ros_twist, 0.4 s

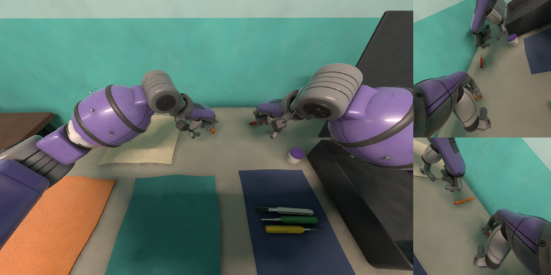R 500 -188 112, 5 -17 -98, 95 33 -1, 16, tips 17 26 106, 17 69 108, 6 44 74, -10 40 66. L 515 13 78, 5 4 -100, -60 80 0, 15, tips 17 -25 107, 17 -68 108, 6 -43 75, -10 -40 66. Base. Head 0 49. Camera 186 0 433, 66 0 -75, 0 -100 0

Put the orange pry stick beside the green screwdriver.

right_twist: {linear: {x: 0.132, y: -0.011, z: -0.054}, angular: {x: -0.02, y: -0.01, z: 0.02}}
right_gripper: {position: 0.015}
right_thumb: {thumb_x: 0.000, thumb_y: 0.000, thumb_z: 0.000}
right_index: {index_x: 0.000, index_y: 0.000, index_z: 0.000}
right_middle: {middle_x: 0.000, middle_y: 0.000, middle_z: 0.000}
right_ring: {ring_x: 0.000, ring_y: 0.000, ring_z: 0.000}
left_twist: {linear: {x: 0.090, y: -0.030, z: -0.019}, angular: {x: 0.01, y: -0.02, z: -0.53}}
left_gripper: {position: 0.015}
left_thumb: {thumb_x: 0.000, thumb_y: 0.000, thumb_z: 0.000}
left_index: {index_x: 0.000, index_y: 0.000, index_z: 0.000}
left_middle: {middle_x: 0.000, middle_y: 0.000, middle_z: 0.000}
left_ring: {ring_x: 0.000, ring_y: 0.000, ring_z: 0.000}
cmd_vel: {linear: {x: 0.000, y: 0.000}, angular: {z: 0.000}}
head: {pan: 0.00, tilt: 0.00}
